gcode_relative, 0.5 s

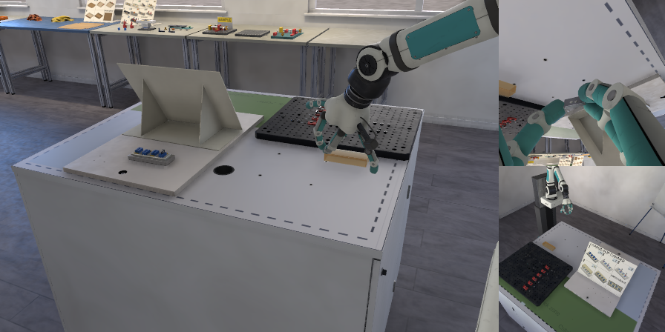R 545 -174 195, 46 -17 -87, 89 7 46, 147, tips 0 -118 127, 9 -4 147, 6 7 147, -69 95 130, -23 -7 146. Base. Camera 186 707 624, 49 -74 -45, -84 -54 -4

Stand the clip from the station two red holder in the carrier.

G91 G1 X1.4 Y2.4 Z-0.3 A-0.1 B0.1 C0.0 S145.4
M100 (base) 75.2 106.7 -3.4
